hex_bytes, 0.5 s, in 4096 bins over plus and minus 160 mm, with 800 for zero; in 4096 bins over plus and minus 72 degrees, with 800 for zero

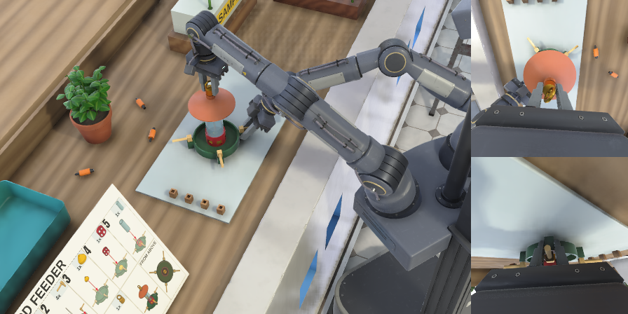R -66 1518 1370, -63 77 -11, 17 0 -98, 19. L -153 1305 1355, 0 100 0, -85 0 53, 26. Base. Camera 2536, -5 77 64, 100 6 0

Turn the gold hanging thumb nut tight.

800800800800800800DE67FD7FF8038017FEE27D5F800800800
